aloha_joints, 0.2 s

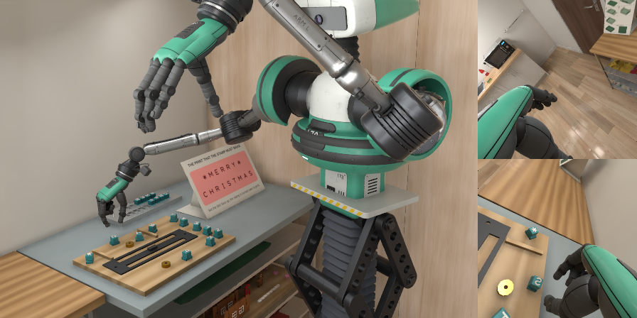R joints -6 59 6 77 74 -48 -24, 434 -558 85, 0 0 -100, 100 5 0, 15, tips 15 25 124, 15 68 126, 6 43 74, -10 40 66, -22 39 59. L joints 98 38 -50 75 62 -103 26, 562 248 574, 0 0 -100, -100 0 0, 96, tips 15 12 123, 21 -106 124, 4 -106 125, -13 -107 122, -28 -104 102. Torso joints 424. Base. Camera 875 903 728, -51 -81 -29, -84 54 -3
[1.715, 0.659, -0.880, 1.307, 1.087, -1.791, 0.457, 1.00, 0.015, 0.012, 0.123, 0.021, -0.106, 0.124, 0.004, -0.106, 0.125, -0.013, -0.107, 0.122, -0.028, -0.104, 0.102, -0.103, 1.024, 0.112, 1.341, 1.290, -0.836, -0.414, 0.16, 0.015, 0.025, 0.124, 0.015, 0.068, 0.126, 0.006, 0.043, 0.074, -0.010, 0.040, 0.066, -0.022, 0.039, 0.059, 0.424, 0.000, 0.000, 0.000]

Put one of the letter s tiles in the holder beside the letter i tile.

[1.715, 0.659, -0.879, 1.307, 1.087, -1.792, 0.457, 1.00, 0.015, 0.012, 0.123, 0.021, -0.106, 0.124, 0.004, -0.106, 0.125, -0.013, -0.107, 0.122, -0.028, -0.104, 0.102, -0.021, 0.989, 0.048, 1.289, 1.320, -0.848, -0.535, 0.16, 0.015, 0.025, 0.124, 0.015, 0.068, 0.126, 0.006, 0.043, 0.074, -0.010, 0.040, 0.066, -0.021, 0.039, 0.059, 0.424, 0.000, 0.000, 0.000]
